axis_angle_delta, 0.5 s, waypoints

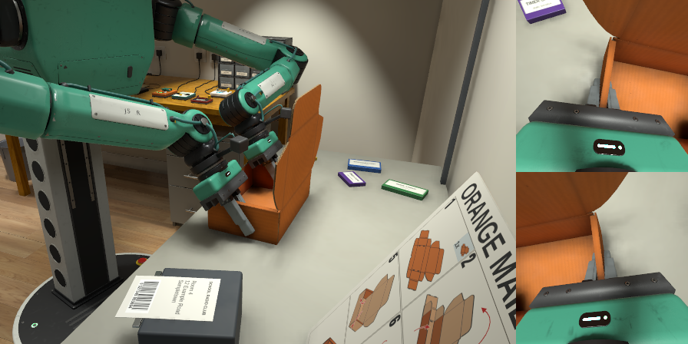R 626 -54 826, 58 15 -80, 25 -97 0, 9. L 570 159 822, 56 14 -81, 25 -97 1, 10. Base. Camera 1009 -572 1213, -53 75 -39, 81 59 3

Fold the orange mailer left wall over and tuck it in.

right position: 0.2 -0.1 -1.2; rotation: 0.07 -0.84 0.54 0.8; gripper: 0.8
left position: 0.3 0.1 -0.3; rotation: -0.48 0.87 0.07 0.1; gripper: 0.8
base: 0.0 0.0 0.0
